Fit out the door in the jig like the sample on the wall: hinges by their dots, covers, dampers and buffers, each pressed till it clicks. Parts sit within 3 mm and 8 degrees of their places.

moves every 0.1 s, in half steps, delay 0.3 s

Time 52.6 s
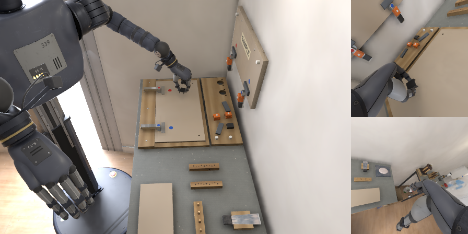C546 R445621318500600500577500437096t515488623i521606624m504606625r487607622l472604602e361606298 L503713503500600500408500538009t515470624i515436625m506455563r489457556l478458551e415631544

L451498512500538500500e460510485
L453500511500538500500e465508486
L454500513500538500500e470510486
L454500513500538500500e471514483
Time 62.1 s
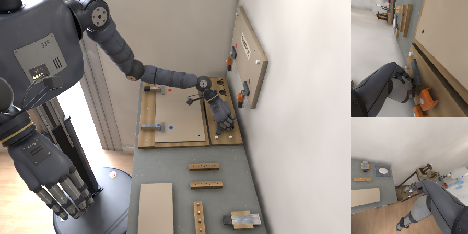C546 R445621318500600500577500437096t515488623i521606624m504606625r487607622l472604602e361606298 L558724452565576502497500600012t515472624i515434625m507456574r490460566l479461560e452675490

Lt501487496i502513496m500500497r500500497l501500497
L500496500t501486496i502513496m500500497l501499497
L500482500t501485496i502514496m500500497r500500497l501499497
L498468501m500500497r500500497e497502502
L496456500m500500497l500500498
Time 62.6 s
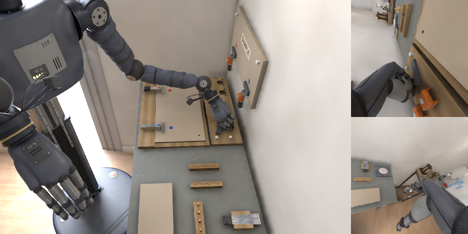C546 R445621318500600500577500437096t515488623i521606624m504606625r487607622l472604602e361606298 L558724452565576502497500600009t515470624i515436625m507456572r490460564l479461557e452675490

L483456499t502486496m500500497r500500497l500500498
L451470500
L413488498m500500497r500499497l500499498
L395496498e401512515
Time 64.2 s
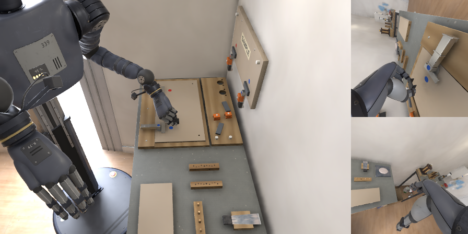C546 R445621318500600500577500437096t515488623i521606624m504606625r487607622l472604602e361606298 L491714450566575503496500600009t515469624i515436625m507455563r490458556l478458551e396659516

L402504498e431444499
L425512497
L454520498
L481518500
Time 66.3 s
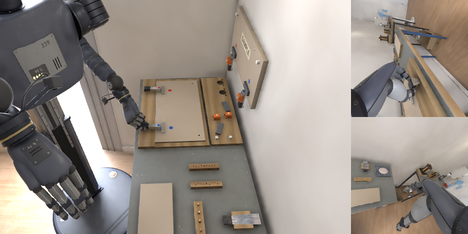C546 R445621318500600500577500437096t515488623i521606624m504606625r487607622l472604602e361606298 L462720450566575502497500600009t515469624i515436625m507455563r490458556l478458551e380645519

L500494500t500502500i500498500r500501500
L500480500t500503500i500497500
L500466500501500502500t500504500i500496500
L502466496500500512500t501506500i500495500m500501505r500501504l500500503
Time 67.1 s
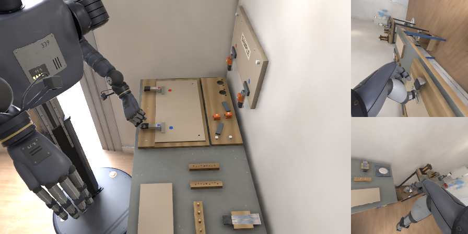C546 R445621318500600500577500437096t515488623i521606624m504606625r487607622l472604602e361606298 L462714449561579502497499600019t515476624i515430625m507456566r490459558l478459553e379643519

L508498486501500535500m500501504r500500502l500500502e558538506
L508498486500500533500m500500502r500500502e546542490
L506500487499500532500e545538488
L504508488498500527500m500500501l501500501e540530492
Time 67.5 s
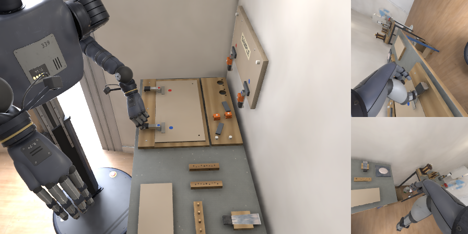C546 R445621318500600500577500437096t515488623i521606624m504606625r487607622l472604602e361606298 L463713446537593501498500600020t515477624i515429625m506456573r490460565l478460558e390651521

L503516493499500517500
L502518499501500509500
L500518500l500501501
L501518502
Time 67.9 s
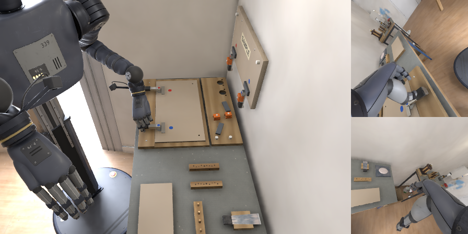C546 R445621318500600500577500437096t515488623i521606624m504606625r487607622l472604602e361606298 L463715443519598500498500600020t515477624i515429625m506457574r490460566l479460559e398658519

L500524504
L503532505
L505538508
L507540507
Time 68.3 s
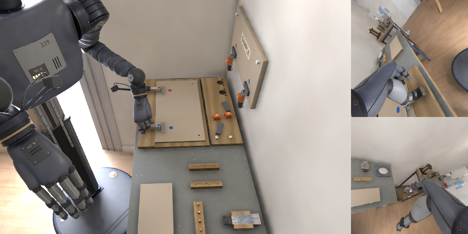C546 R444621318500600500577500437096t515488623i521606624m504606625r487607622l472604602e361605298 L463717443517598501498499600020t514478624i515429625m506457574r490460566l479461560e399658519

L508532505t503501502
L506504499
L503476493t504502503e498498504
L500474493t504503502
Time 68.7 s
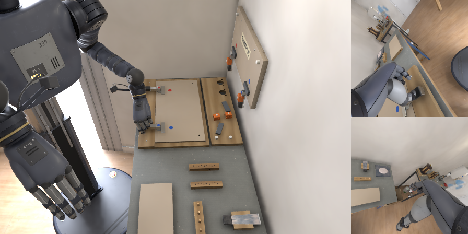C546 R444621318500600500577500437096t515488623i521606624m504606625r487607622l472604602e361606298 L463718444518598503497498600019t513476623i515429625m506457574r490460566l479461560e399658519

L498482497t501501500
L494494499t499500499
hold
hold
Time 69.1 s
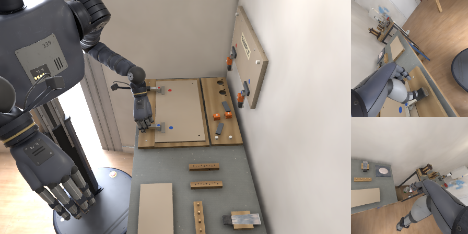C546 R446621318500600500577500437096t515488623i521606624m504606625r487607622l472604602e361606298 L463714443517599501498499600021t517479626i515429625m506457574r490460566l479461560e399659519

hold
L503502501
hold
L500500500
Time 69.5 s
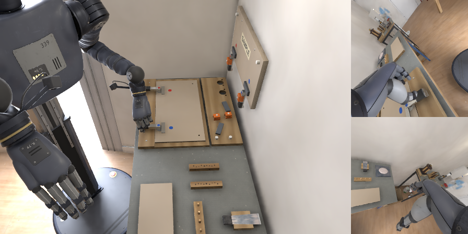C546 R445621318500600500577500437096t515488623i521606624m504606625r487607622l472604602e361606298 L463714443517599501498499600021t515478625i515429625m506457574r490460566l479461560e399658519

hold
L502500499
hold
L510496501498496501500
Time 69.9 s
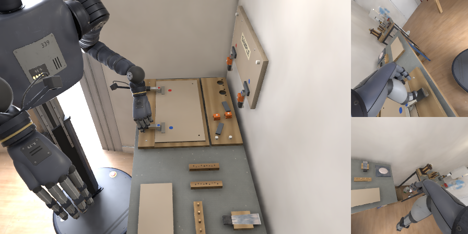C546 R445621318500600500577500437096t515488623i521606624m504606625r487607622l472604602e361606298 L463714443517598501498499600021t515478625i515429625m506457574r490460566l479461560e399658519

L524490501498490501500
L547488504498482501500
L570494506498472504500
L584500506496466505500
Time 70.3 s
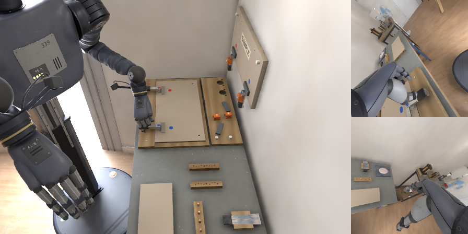C546 R445621318500600500577500437096t515488623i521606624m504606625r487607622l472604602e361606298 L466713443517599501494500600021t515478625i515429625m506457574r490460566l479461560e400659518

L591500506498464504500e535542454
L591500506498464504500e537542451
L591500506498462504500
L591500506498462504500
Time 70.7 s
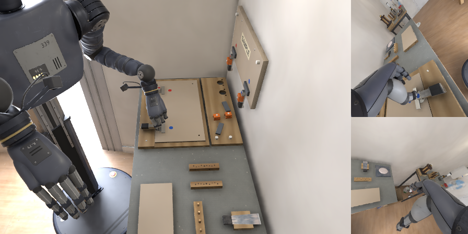C546 R445621318500600500577500437096t515488623i521606624m504606625r487607622l472604602e361606298 L482712444513599502472502596021t515478625i515429625m506457574r490460566l478461560e407667512

L591498506498464504500
L591500506498464504500
L592500508498464504500
L591500506497464502500
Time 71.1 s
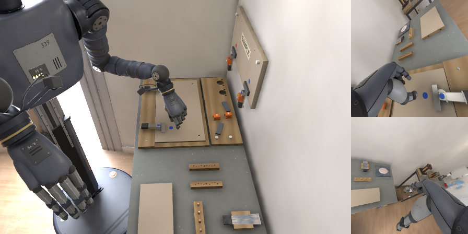C546 R445621318500600500577500437096t515488623i521606624m504606625r487607622l472604602e361606298 L502712445509600503447502585021t515478625i515429625m506457574r490460566l479461560e417674502

L590498507497462502500e557518443
L590500507498462504500
L591500506498464504500
L591498506498464504500
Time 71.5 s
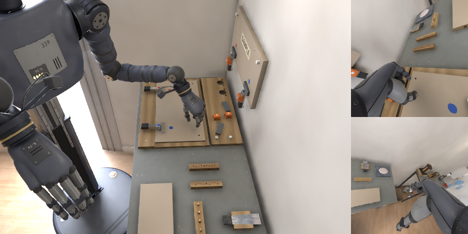C546 R445621318500600500577500437096t515488623i521606624m504606625r487607622l472604602e361606298 L519712447506600502428502570021t515478625i515429625m506457574r490460566l478461560e427678494

L587500507498464504500
L573508506497470502500
L550522504498480501500
L525524503500490500500
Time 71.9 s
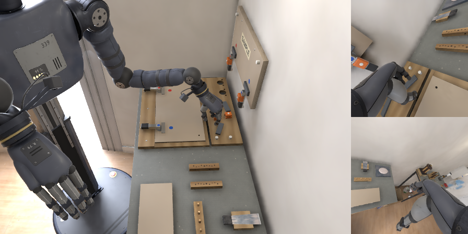C546 R445621318500600500577500437096t515488623i521606624m504606625r487607622l472604602e361606298 L538712448501600501412501548021t515478625i515429625m506457574r490460566l478461560e441680483

L508512502
hold
hold
hold
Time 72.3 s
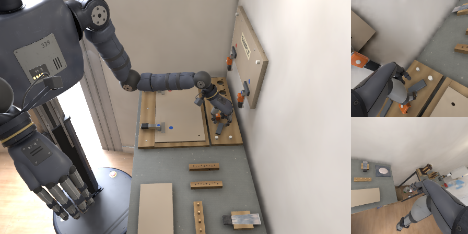C546 R445621318500600500577500437096t515488623i521606624m504606625r487607622l472604602e361606298 L548716449500600500407500536021t515478625i515429625m506457574r490460566l479461560e449679477

L500500500500498500500
L500502500
L500512500500500500500
L499522498
L499526498
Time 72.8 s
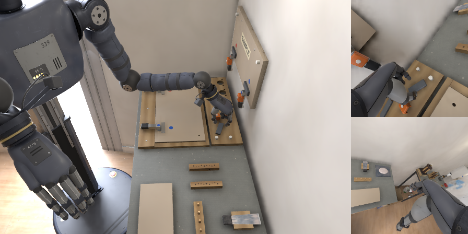C546 R445621318500600500577500437096t515488623i521606624m504606625r487607622l472604602e361606298 L548716449500600500406500535021t515478625i515429625m506457574r490460566l479461560e449679476

L500524500
L500524500
L500522500
L500514500
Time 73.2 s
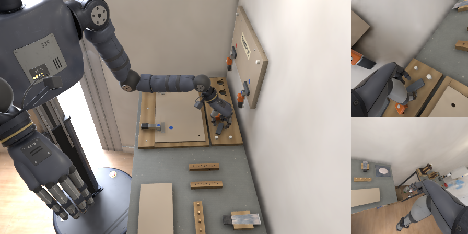C546 R445621318500600500577500437096t515488623i521606624m504606625r487607622l472604602e361606298 L548720449500600500407500535021t515478625i515429625m506457574r490460566l479461560e449679476

hold
Lt500499500
hold
Lt500496500i500504500
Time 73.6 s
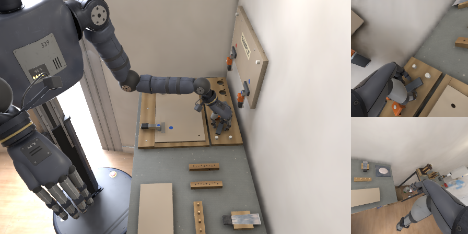C546 R445621318500600500577500437096t515488623i521606624m504606625r487607622l472604602e361606298 L548723449500600500407500536020t515478624i515429625m506457574r490460566l479461560e448679476

Lt500495500i500505500
Lt500494500
Lt500495500i500506500
Lt499495500i500506500
Lt499495500i500506500
Lt500495500i501508500
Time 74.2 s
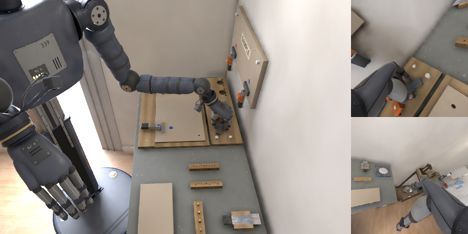C546 R445621318500600500577500437096t515488623i521606624m504606625r487607622l472604602e361606298 L548723448500600500407501536015t515474625i515432626m506457574r490460566l479461560e448679476

Lt500495500i501508500
Lt501496499i501507498
Lt501491497i502512496m500500497r500499498l501499498
Lt502485495i503517494r500500497
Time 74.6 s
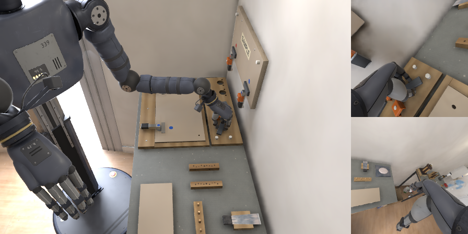C546 R445621318500600500577500437096t515488623i521606624m504606625r487607622l472604602e361606298 L548723448501600500407501536009t515470625i515435627m506457574r490460566l479461560e448679476

Lm500500497r500500497l501500497
L497504502t501484495i502517495m500500497r500500497l501500497
L497490502m500500497r500500497
L497474502m500500497r500500497l500500498
L494458501m500500497r500500497l500500498
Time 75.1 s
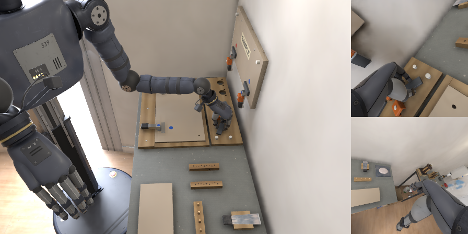C546 R445621318500600500577500437096t515488623i521606624m504606625r487607622l472604602e361606298 L548723448501600500407501536007t515469624i516437626m506456571r490460563l479461557e448679476

L482456502
L448470504m500500497r500499497l500499498e461504532
L414490507e431504560
L398500507m500500497l500499498e416500565
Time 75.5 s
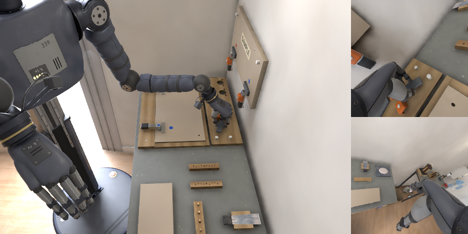C546 R445621318500600500577500437096t515488623i521606624m504606625r487607622l472604602e361606298 L547717449500600500407500536007t515469625i515437626m506456567r490460560l479460554e447679477

L397500508t501490497i502510496m500499498r500499499e414494563
L399502509m500499498l500499499e417486564
L408506508500500500500t499503502i499498502m500501510r500501509l500502508e429478568
L438516503t500502502e454482548
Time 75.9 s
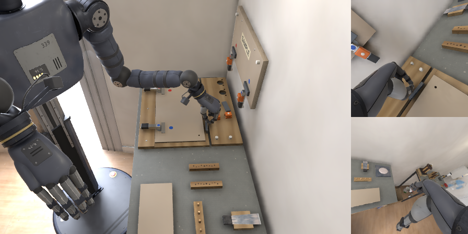C546 R445621318500600500577500437096t515488623i521606624m504606625r487607622l472604602e361606298 L532715450500600500406500535000t515459622i517448623m506456565r490459557l479459552e436680487

L472524501t500501502
L493526500t500498501i500503501
L500522500t500496500
Lt500497499i500502499
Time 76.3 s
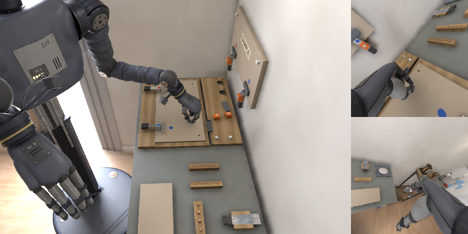C546 R445621318500600500577500437096t515488623i521606624m504606625r487607622l472604602e361606298 L513717451501600500406501535000t515461624i516446625m507457573r490460565l478461559e420676499

Lt501491497i502508497m500500499r500500498l501499498
Lm500500497
L500488500t500498500i500502500r500500498
L500470500t500517502i498483502m500500499r499500500
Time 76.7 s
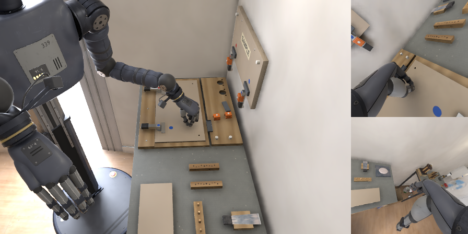C546 R445621318500600500577500437096t515488623i521606624m504606625r487607622l472604602e361606298 L513720451500600500406500535000t515460625i516447626m507457574r490460566l478461560e420676499

L504462500502506496500t500535501i498465501m500500502r500500502l500501501
L510464501508518490500t500538499i499462499m500500503r500500502
L514474500512526485500t500526498l500500501
L516488499513528483500l500500501
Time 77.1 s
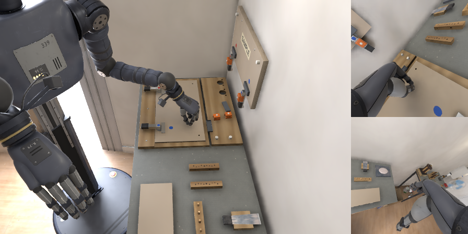C546 R445621318500600500577500437096t515488623i521606624m504606625r487607622l472604602e361606298 L513716451501600500407501536003t515467625i516440627m507457571r490460564l479460558e421676500

L517498501513528483500
L517502501513528483500
L519500500512530481500
L516500499512530481500
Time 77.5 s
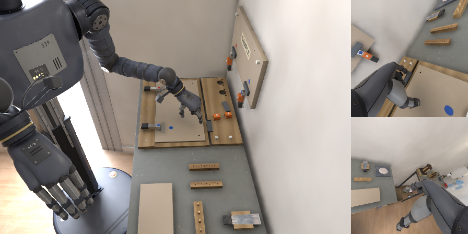C546 R445621318500600500577500437096t515488623i521606624m504606625r487607622l472604602e361606298 L516712451511599507414506550051t515498624i515408625m507457574r490460566l479461559e424673505

L517502501513528483500
L518502503513528483500
L517500501513530483500
L517500501513530483500
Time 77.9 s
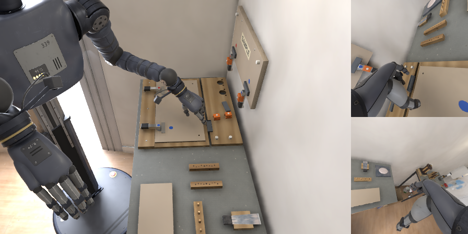C546 R445621318500600500577500437096t515488623i521606624m504606625r487607622l472604602e361606298 L520712452526596512428511568053t515500624i515407625m507457574r490460566l479461560e428669512

L517502501513528483500
L518502503512528481500
L517502504512530481500
L518500503513530483500
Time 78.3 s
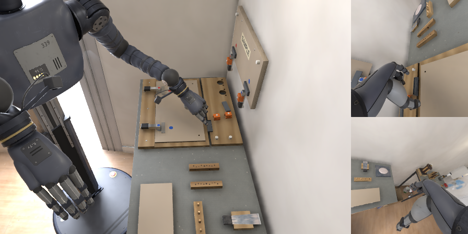C546 R445621318500600500577500437096t515488623i521606624m504606625r487607622l472604602e361606298 L524712452541590514446512583053t515500624i515407625m507457574r490460566l479461560e434664520

L518502503513528483500
L518502503513528483500
L517504504513528483500
L517506504513528483500
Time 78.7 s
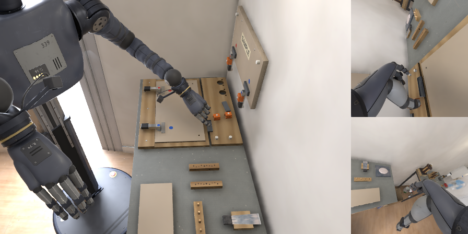C546 R445621318500600500577500437096t515488623i521606624m504606625r487607622l472604602e361606298 L529712452556582511467510594053t515500624i515407625m507457574r490460566l479461560e441657526

L514512503510524486500
L512522500508518490500
L507522500503510493500
hold
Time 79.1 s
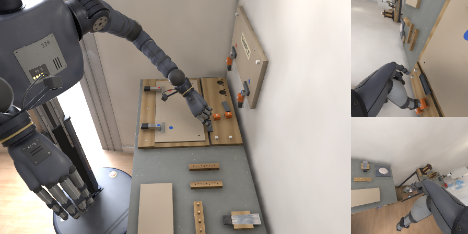C546 R445621318500600500577500437096t515488623i521606624m504606625r487607622l472604602e361606298 L533713453568573506488503599053t515500624i515407625m507457574r490460566l479461560e450649530

L498500501500500500500
hold
L500500500
L501508497
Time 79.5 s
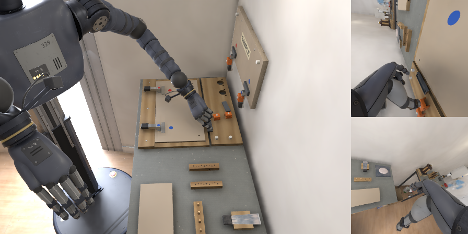C546 R445621318500600500577500437096t515488623i521606624m504606625r487607622l472604602e361606298 L535716453572569502497500600053t515500624i515407625m507457574r490460566l479461560e454647530

L499518498
L497526499
L499526498
L500524500
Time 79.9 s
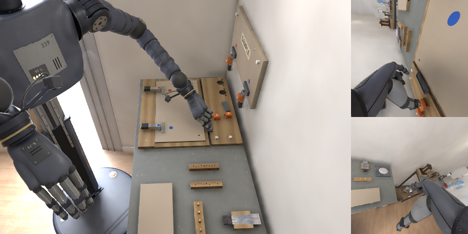C546 R445621318500600500577500437096t515488623i521606624m504606625r487607622l472604602e361606298 L535716453572569503496500600053t515500624i515407625m507457574r490460566l479461560e454647530

L500524500
L500520500
hold
hold
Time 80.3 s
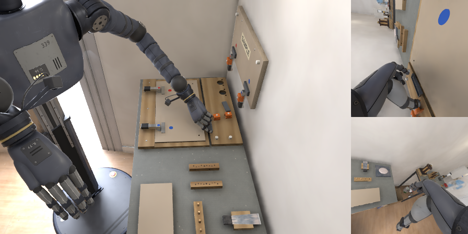C546 R445621318500600500577500437096t515488623i521606624m504606625r487607622l472604602e361606298 L535723453572570503496500600053t515500624i515407625m507457574r490460566l479461560e453651527

hold
hold
L498500501
L497500502
hold
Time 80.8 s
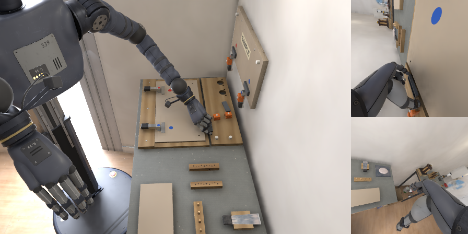C546 R445621318500600500577500437096t515488623i521606624m504606625r487607622l472604602e361606298 L535724453572569503496500600053t515500624i515407625m507457574r490460566l479461560e453651527

hold
Lt500497500i499502500
Lt500493500i500506500
hold
Lt501494500i501506500
Lt501494500i500506500
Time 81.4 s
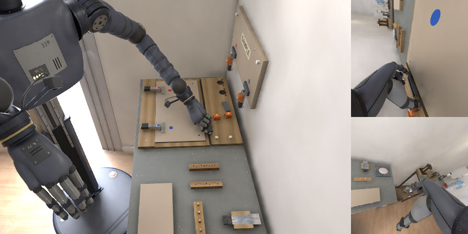C546 R445621318500600500577500437096t515488623i521606624m504606625r487607622l472604602e361606298 L534724453572570503496500600051t514498624i515408625m507457574r490460566l479461560e453651527

Lt501499500i500502500
Lt500494500i500506500r500500499l500500499
Lt501488500i501512500m500500497r500500497l500500498
Lt501483500i501516500l501500497
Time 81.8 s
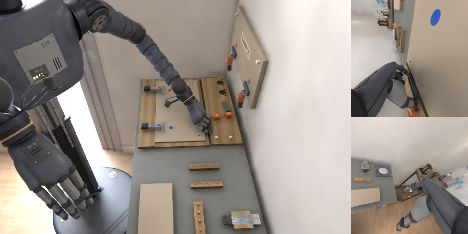C546 R445621318500600500577500437096t515488623i521606624m504606625r487607622l472604602e361606298 L534724453572569503496500600043t514493624i515413625m507457574r490460566l479461560e453651527

L500488500m500500497r500500497
L500472500i501516499m500500497r500500497l501499497
L498464501494496506500t501484499m500500497r500500497
L493468500487488513500m500500497r500500497l500500498
L492480498480482517500m500500497r500500497l500500498
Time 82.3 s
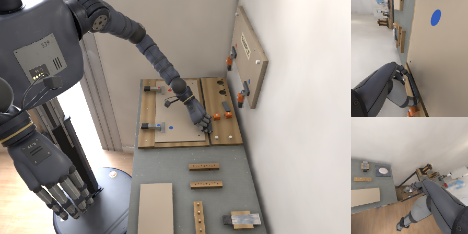C546 R445621318500600500577500437096t515488623i521606624m504606625r487607622l472604602e361606298 L534723453572570503496500600041t514491625i515414625m507457571r490460563l479461557e453650528

L490492499478478521500
L490496499476476522500m500500497r500499498l500499498
L489498497476478522500
L488500500478478521500
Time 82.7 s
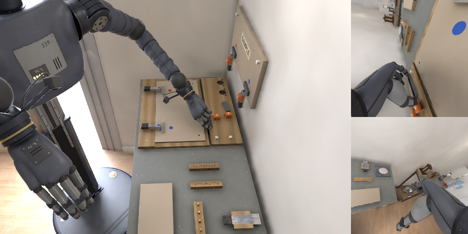C546 R445621318500600500577500437096t515488623i521606624m504606625r487607622l472604602e361606298 L533717453566575502489508599041t514492625i515414625m507457567r490460559l479460554e452648530

L488500500478478521500m500499498r499499499l500499499
L488500500476478522500
L491498501476478522500
L491498501478478521500m500499499r500499499l500499499
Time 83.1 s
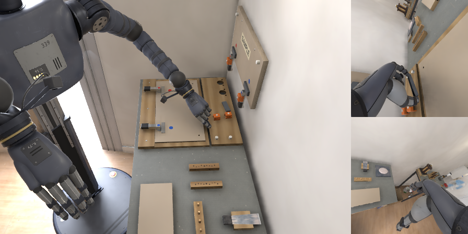C546 R445621318500600500577500437096t515488623i521606624m504606625r487607622l472604602e361606298 L530717452553585498470521593041t514492625i515414625m507457565r491459558l479460552e448650530

L490500499478478521500
L488500500476478522500e473518491
L488500500476478522500e471518492
L488500500477478519500e474514493
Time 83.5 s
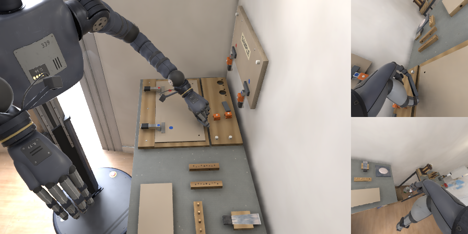C546 R445621318500600500577500437096t515488623i521606624m504606625r487607622l472604602e361606298 L527717452538592489449531580042t514492625i515414625m507455563r490458556l478458551e443653529

L489500502478478521500e477512493
L489500502478478521500e476512492
L489502502478478521500e475514490
L488502500476478522500
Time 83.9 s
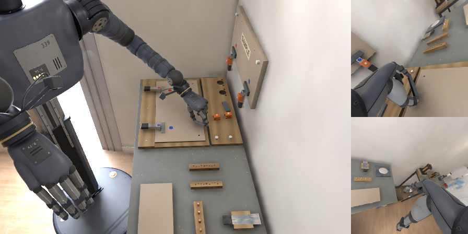C546 R445621318500600500577500437096t515488623i521606624m504606625r487607622l472604602e361606298 L524718452526594477432534565042t514492625i515414625m507455562r490458556l478458551e438656527

L488502500476478522500
L489500502478478521500
L488502503478478521500
L488502500476478522500
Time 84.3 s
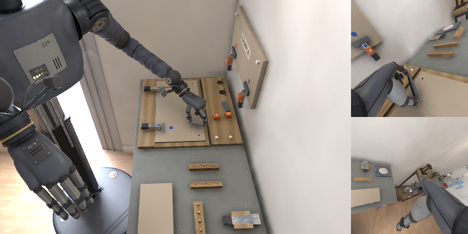C546 R445621318500600500577500437096t515488623i521606624m504606625r487607622l472604602e361606298 L522718451516593466419532549042t514492625i515414625m507455562r490458556l478458551e434658526

L488502500476478522500
L489502502478478521500
L487502501478478521500
L487502501476478522500
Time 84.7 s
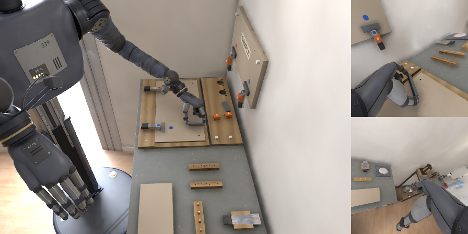C546 R445621318500600500577500437096t515488623i521606624m504606625r487607622l472604602e361606298 L519718451508588452408524530042t514492625i515414625m507455562r490458556l478458551e428661523

L487502501476478522500
L487508501479480520500
L488514500482482516500
L493520500488488510500
